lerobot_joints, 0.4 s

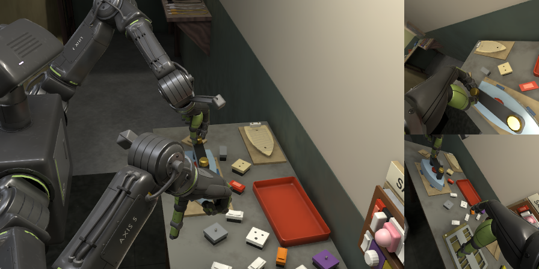R joints 130 75 -91 116 110 -82 12, 375 -275 213, 0 1 -100, 82 57 0, 96, tips 15 -12 123, 23 106 124, 6 106 125, -10 40 66, -21 39 60. L joints 142 14 -126 107 107 -87 132, 437 115 128, 1 -1 -100, -52 -85 0, 15, tips 14 -31 124, 24 -61 126, 6 -61 125, -10 -42 56, -22 -42 51. Torso joints 239. Base. Camera 271 -856 782, 15 82 -55, 99 -16 3
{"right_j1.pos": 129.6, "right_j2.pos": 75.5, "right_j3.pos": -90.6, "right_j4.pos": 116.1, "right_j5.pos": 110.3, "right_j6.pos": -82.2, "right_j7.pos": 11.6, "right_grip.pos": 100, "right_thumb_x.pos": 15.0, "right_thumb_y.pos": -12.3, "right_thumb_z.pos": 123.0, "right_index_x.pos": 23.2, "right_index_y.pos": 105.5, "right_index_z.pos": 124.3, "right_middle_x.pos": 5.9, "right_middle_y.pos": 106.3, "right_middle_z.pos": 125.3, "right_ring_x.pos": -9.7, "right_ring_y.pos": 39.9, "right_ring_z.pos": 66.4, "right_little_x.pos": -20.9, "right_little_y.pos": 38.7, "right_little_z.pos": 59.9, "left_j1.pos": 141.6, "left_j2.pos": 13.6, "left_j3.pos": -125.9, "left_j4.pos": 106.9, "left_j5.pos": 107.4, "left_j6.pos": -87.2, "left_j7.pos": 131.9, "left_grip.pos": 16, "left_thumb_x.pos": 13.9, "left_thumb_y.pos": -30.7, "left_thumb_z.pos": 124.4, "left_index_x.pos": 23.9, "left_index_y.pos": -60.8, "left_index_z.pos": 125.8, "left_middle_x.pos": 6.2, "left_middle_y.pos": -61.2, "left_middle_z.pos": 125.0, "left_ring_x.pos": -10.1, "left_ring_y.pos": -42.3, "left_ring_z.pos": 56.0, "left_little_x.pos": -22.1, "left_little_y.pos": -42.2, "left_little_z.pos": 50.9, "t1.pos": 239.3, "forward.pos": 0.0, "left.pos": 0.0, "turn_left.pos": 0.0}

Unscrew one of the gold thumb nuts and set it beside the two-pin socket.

{"right_j1.pos": 129.7, "right_j2.pos": 75.3, "right_j3.pos": -90.5, "right_j4.pos": 116.1, "right_j5.pos": 110.3, "right_j6.pos": -82.3, "right_j7.pos": 11.8, "right_grip.pos": 100, "right_thumb_x.pos": 14.9, "right_thumb_y.pos": -12.0, "right_thumb_z.pos": 123.1, "right_index_x.pos": 23.3, "right_index_y.pos": 105.6, "right_index_z.pos": 124.3, "right_middle_x.pos": 5.5, "right_middle_y.pos": 106.3, "right_middle_z.pos": 125.3, "right_ring_x.pos": -9.8, "right_ring_y.pos": 39.9, "right_ring_z.pos": 66.7, "right_little_x.pos": -21.2, "right_little_y.pos": 38.9, "right_little_z.pos": 60.3, "left_j1.pos": 133.6, "left_j2.pos": 5.8, "left_j3.pos": -128.1, "left_j4.pos": 85.2, "left_j5.pos": 127.6, "left_j6.pos": -105.3, "left_j7.pos": 160.6, "left_grip.pos": 0, "left_thumb_x.pos": 18.7, "left_thumb_y.pos": -46.8, "left_thumb_z.pos": 119.4, "left_index_x.pos": 21.9, "left_index_y.pos": -50.8, "left_index_z.pos": 121.9, "left_middle_x.pos": 5.4, "left_middle_y.pos": -54.7, "left_middle_z.pos": 122.3, "left_ring_x.pos": -10.1, "left_ring_y.pos": -43.1, "left_ring_z.pos": 56.0, "left_little_x.pos": -21.7, "left_little_y.pos": -42.2, "left_little_z.pos": 50.8, "t1.pos": 238.9, "forward.pos": 0.0, "left.pos": 0.1, "turn_left.pos": 0.0}
